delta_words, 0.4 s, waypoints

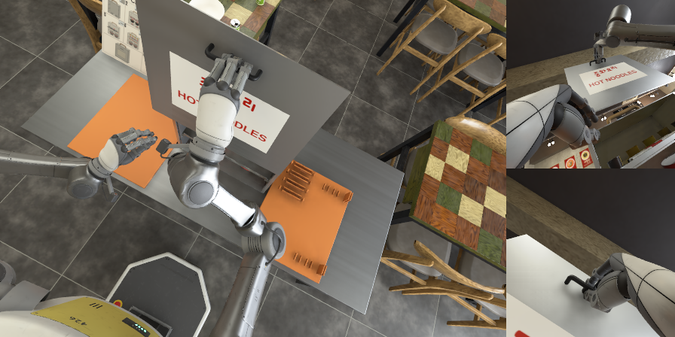R 28 378 335, 35 4 93, 1 -100 4, 0, tips 19 50 132, 25 57 135, 7 49 132, -11 53 131. L -185 735 336, 77 21 60, -16 98 -13, 12, tips 16 -37 134, 25 -65 136, 7 -64 136, -11 -43 72. Base. Camera 1077, 16 93 33, 99 -17 0

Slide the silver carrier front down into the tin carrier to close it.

R left 3 away 1 tipaway 0 open 1t505535479i494475486m499494497r500501501 L right 0 tipaway 0 open 1t500501500i500499499m500500500r500499499 B499501501
